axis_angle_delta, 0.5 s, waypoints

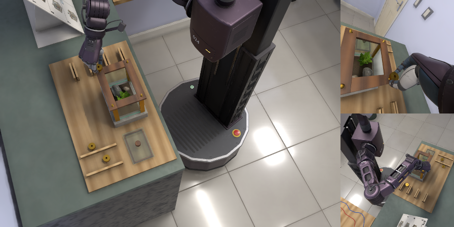R 459 -147 1051, 0 0 -100, 85 52 0, 11, tips 13 22 104, 13 53 106, 5 38 53, -9 35 47, -18 35 43. Base. Camera 697 476 2066, -28 -31 -91, -77 64 2

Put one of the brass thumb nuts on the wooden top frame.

position: 0.1 0.0 -0.6; rotation: -0.02 -0.02 -1.00 13.8; gripper: 0.0; thumb: 0.1 0.9 -0.3; index: 0.1 -0.9 -0.3; middle: 0.0 0.0 0.0; ring: 0.0 0.0 0.0; little: 0.0 0.0 0.0
base: 0.0 0.0 0.0
